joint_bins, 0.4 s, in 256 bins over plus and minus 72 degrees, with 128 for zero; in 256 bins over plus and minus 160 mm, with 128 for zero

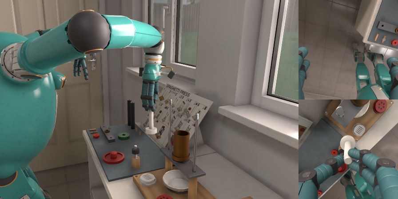R joints 88 102 -72 113 -75 90 -2, 369 -420 273, -6 -3 -100, -83 -55 7, 5, tips 0 -15 146, 12 8 146, -12 8 147. L joints 86 80 -55 127 -75 96 -22, 358 234 287, 0 -1 -100, 0 -100 1, 126, tips 0 75 145, 12 -74 147, -12 -74 147. Torso joints 471. Base. Camera -101 -1084 521, 55 79 -27, 82 -57 1

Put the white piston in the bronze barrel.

129 134 132 107 129 139 103 0 128 128 128 128 128 128 128 128 128 128 128 128 128 128 128 128 255 128 128 128 128 128 128 128 128 128 128 128 128 128
